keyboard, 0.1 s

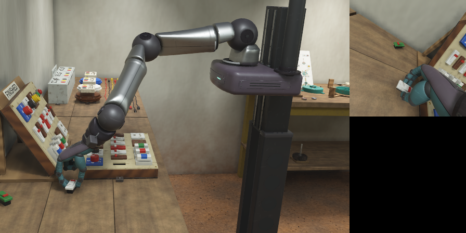R -275 532 1042, 0 100 0, -100 0 7, 21, tips 15 28 125, 24 64 126, 7 64 126, -10 41 66, -22 39 60. Base. Camera 559, 2 28 96, 100 -6 0

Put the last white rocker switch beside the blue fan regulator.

> x15 thumb 0 7 -2 index -1 -3 -1 middle 0 0 -1 little 1 1 -2
